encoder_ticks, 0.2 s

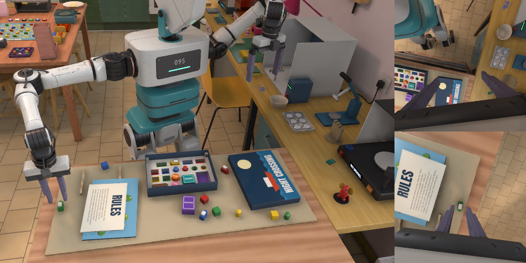R joints 87 94 -92 93 -90 84 13, 346 -576 66, 0 0 -100, -24 -97 0, 36. L joints -12 129 41 112 135 -95 42, 337 284 336, 0 0 -100, 0 100 0, 128. Torso joints 351. Base. Camera 1193 -567 931, -67 43 -61, 51 86 5
3032,3120,997,3110,1022,3003,2194,36,1913,3516,2512,3320,3579,966,2529,128,351,0,0,2048

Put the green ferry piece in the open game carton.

3016,3116,984,3107,1022,2974,2194,36,1912,3516,2513,3319,3579,967,2529,128,351,0,0,2048
